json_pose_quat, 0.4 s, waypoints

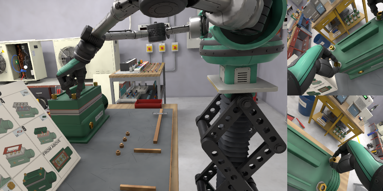R 658 -18 197, 0 -1 -100, 100 5 0, 4, tips 15 34 124, 16 61 126, 6 45 63, -10 42 56, -22 42 51. L 580 187 195, 0 0 -100, -100 -5 0, 5, tips 14 -32 125, 16 -60 126, 7 -45 63, -10 -43 56, -22 -42 51. Base. Camera 213 852 374, 16 -95 -27, -99 -15 -6
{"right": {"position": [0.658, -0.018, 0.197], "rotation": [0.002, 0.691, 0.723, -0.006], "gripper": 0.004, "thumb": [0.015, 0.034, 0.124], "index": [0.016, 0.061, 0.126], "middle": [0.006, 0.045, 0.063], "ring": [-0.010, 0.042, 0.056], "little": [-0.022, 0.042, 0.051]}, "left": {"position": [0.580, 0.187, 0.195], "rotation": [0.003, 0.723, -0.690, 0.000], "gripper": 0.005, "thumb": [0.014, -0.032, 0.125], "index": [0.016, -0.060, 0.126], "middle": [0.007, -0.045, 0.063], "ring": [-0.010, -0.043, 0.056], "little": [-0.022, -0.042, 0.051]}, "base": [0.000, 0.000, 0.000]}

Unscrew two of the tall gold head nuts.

{"right": {"position": [0.658, -0.017, 0.196], "rotation": [0.000, 0.691, 0.723, -0.008], "gripper": 0.012, "thumb": [0.015, 0.026, 0.124], "index": [0.015, 0.068, 0.126], "middle": [0.006, 0.045, 0.065], "ring": [-0.010, 0.041, 0.058], "little": [-0.021, 0.041, 0.051]}, "left": {"gripper": 0.012, "thumb": [0.014, -0.026, 0.124], "index": [0.015, -0.066, 0.125], "middle": [0.007, -0.045, 0.065], "ring": [-0.010, -0.042, 0.057], "little": [-0.022, -0.041, 0.052]}}
